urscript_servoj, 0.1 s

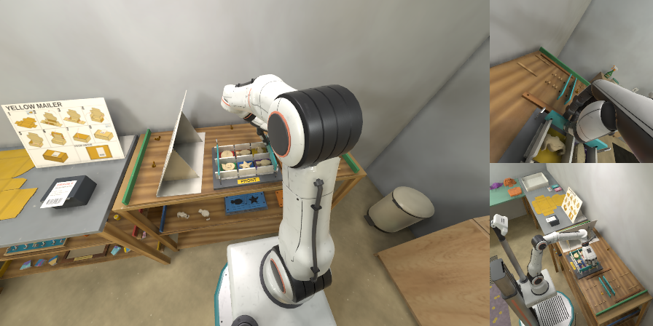R joints -10 15 102 -70 94 89, 579 -67 111, -1 -10 -100, -4 -99 10, 0, tips 22 56 176, 34 76 178, 9 77 178, -15 61 79, -32 59 72. Torso joints 389. Base. Camera 18 144 652, 64 -11 -77, -16 -99 0
servoj([-0.1778, 0.2625, 1.7829, -1.2290, 1.6342, 1.5513])
rq_move(255)
set_thumb([0.022, 0.056, 0.176])
set_index([0.034, 0.076, 0.178])
set_middle([0.009, 0.077, 0.178])
set_ring([-0.015, 0.061, 0.079])
set_little([-0.032, 0.059, 0.072])
set_torso([0.389])
set_base([0.000, 0.000, 0.0000])

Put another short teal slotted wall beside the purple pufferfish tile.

servoj([-0.1789, 0.2725, 1.7952, -1.2227, 1.6121, 1.5759])
set_thumb([0.026, 0.091, 0.161])
set_index([0.029, 0.059, 0.170])
set_middle([0.007, 0.060, 0.169])
set_ring([-0.015, 0.062, 0.079])
set_little([-0.031, 0.059, 0.072])
set_base([0.000, 0.000, -0.0001])
